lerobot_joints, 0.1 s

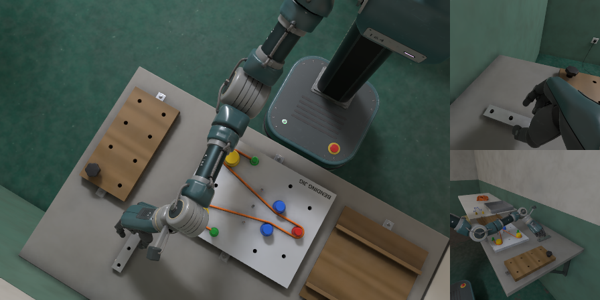R joints 46 10 -14 58 -25 -77 108, 751 -292 57, 54 0 -84, 0 -100 1, 23, tips 15 20 124, 15 74 125, 7 44 74, -10 40 66, -22 39 60. Torso joints 691. Base. Camera 622 -97 1184, -16 -9 -98, -50 87 0
{"j1.pos": 45.8, "j2.pos": 9.6, "j3.pos": -14.2, "j4.pos": 57.6, "j5.pos": -24.9, "j6.pos": -77.2, "j7.pos": 108.4, "grip.pos": 24, "thumb_x.pos": 15.1, "thumb_y.pos": 20.3, "thumb_z.pos": 124.3, "index_x.pos": 14.8, "index_y.pos": 73.8, "index_z.pos": 125.2, "middle_x.pos": 6.6, "middle_y.pos": 43.6, "middle_z.pos": 74.1, "ring_x.pos": -10.2, "ring_y.pos": 40.1, "ring_z.pos": 66.0, "little_x.pos": -21.6, "little_y.pos": 39.2, "little_z.pos": 59.6, "t1.pos": 691.2, "forward.pos": 0.0, "left.pos": 0.0, "turn_left.pos": 0.0}

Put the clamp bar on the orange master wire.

{"j1.pos": 47.3, "j2.pos": 9.0, "j3.pos": -14.5, "j4.pos": 52.5, "j5.pos": -25.5, "j6.pos": -74.1, "j7.pos": 110.1, "grip.pos": 25, "thumb_x.pos": 14.4, "thumb_y.pos": 19.9, "thumb_z.pos": 124.6, "index_x.pos": 15.4, "index_y.pos": 73.2, "index_z.pos": 125.1, "middle_x.pos": 6.5, "middle_y.pos": 43.6, "middle_z.pos": 74.9, "ring_x.pos": -10.3, "ring_y.pos": 40.2, "ring_z.pos": 66.0, "little_x.pos": -20.5, "little_y.pos": 38.9, "little_z.pos": 59.2, "t1.pos": 691.2, "forward.pos": 0.0, "left.pos": 0.0, "turn_left.pos": 0.0}
